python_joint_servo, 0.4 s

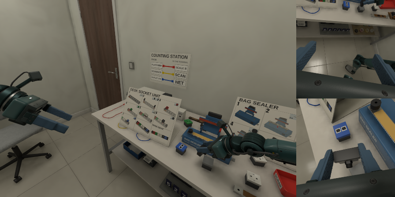R joints 96 76 -119 109 -104 21 9, 516 -307 120, 63 37 -68, 52 -86 1, 48. L joints 58 58 -27 102 -68 90 -17, 455 225 342, 15 -74 -66, -89 -40 24, 110. Torso joints 402. Base. Camera 121 -9 564, 91 -8 -41, -9 -100 0
right.servo_j([1.674, 1.318, -2.070, 1.904, -1.819, 0.367, 0.161])
right.gripper.move(0.048)
left.servo_j([1.021, 1.007, -0.472, 1.780, -1.186, 1.563, -0.297])
left.gripper.move(0.110)
torso.move(0.402)
base.move(0.000, 0.000, 0.000)

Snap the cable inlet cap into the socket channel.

right.servo_j([1.623, 1.440, -1.966, 2.081, -2.333, 0.592, 0.819])
right.gripper.move(0.042)
